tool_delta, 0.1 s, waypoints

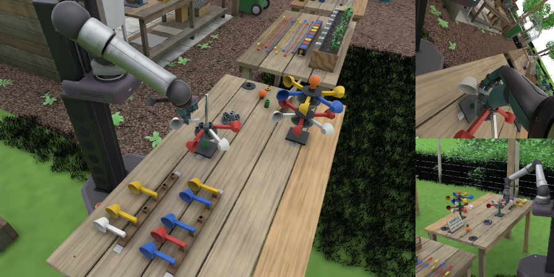R -67 667 863, 16 99 5, -5 -5 100, 7, tips 15 35 124, 24 56 126, 6 58 124, -10 42 56, -22 41 51. Base. Camera 827, 1 66 75, 100 -2 0

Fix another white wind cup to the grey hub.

R499500500500499501493t503518494i497489496m499493497r500500501l500500500 B500500500
